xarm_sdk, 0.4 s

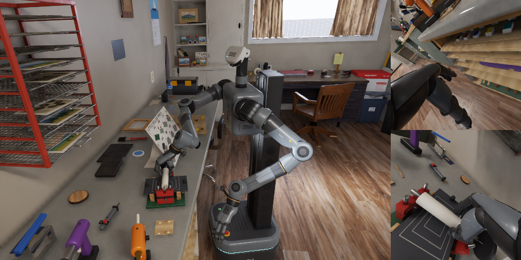R 504 235 847, 0 0 -100, 100 0 0, 24, tips 16 26 123, 25 67 125, 6 67 124, -14 68 121. L 240 436 633, 0 -1 -100, -71 -70 1, 96, tips 17 13 122, 29 -106 123, 6 -107 125, -18 -107 121. Base. Camera 430 1312 1568, -8 -91 -41, -99 10 -4
right.set_servo_cartesian([503.8, 235.1, 846.8, -179.9, 0.2, 89.8])
right.set_gripper_position(216)
right.move_thumb(16.5, 26.1, 123.3)
right.move_index(25.3, 66.8, 124.6)
right.move_middle(5.6, 67.2, 124.3)
right.move_ring(-14.4, 67.5, 120.8)
left.set_servo_cartesian([240.3, 436.0, 633.2, 179.7, -0.1, -45.3])
left.set_gripper_position(850)
left.move_thumb(16.9, 12.7, 121.9)
left.move_index(29.1, -106.0, 123.5)
left.move_middle(5.6, -106.9, 124.6)
left.move_ring(-18.0, -107.0, 121.0)
base.move(0.0, 0.0, 0.0)

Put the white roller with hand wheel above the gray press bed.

right.set_servo_cartesian([503.9, 235.1, 840.2, -180.0, 0.2, 89.8])
right.set_gripper_position(82)
right.move_thumb(19.5, 55.5, 113.0)
right.move_index(24.4, 49.3, 119.1)
right.move_middle(5.6, 57.8, 121.0)
right.move_ring(-14.4, 61.9, 119.1)
left.set_servo_cartesian([239.8, 435.6, 633.7, 179.8, -0.1, -45.3])
